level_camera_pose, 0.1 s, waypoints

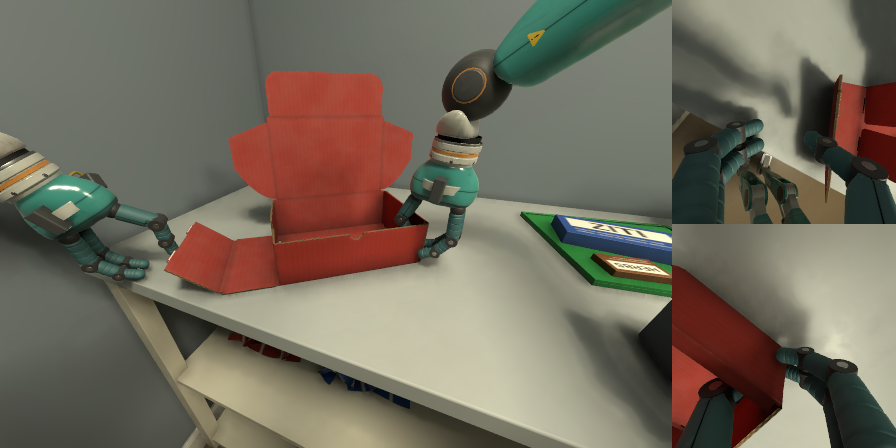R 149 215 322, -7 100 5, 83 9 -55, 4, tips 0 -19 147, 12 0 138, -12 5 145. L -291 214 290, 37 88 28, 87 -44 23, 44, tips 0 31 145, 12 -30 147, -12 -30 147. Base. Head 0 28. Camera 1068, 0 47 88, 100 0 0
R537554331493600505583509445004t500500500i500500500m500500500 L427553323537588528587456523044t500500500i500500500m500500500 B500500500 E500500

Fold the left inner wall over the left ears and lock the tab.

R537555330494600504584508446000t500507498i500491495 L430553323537589527587456523045 B500500501
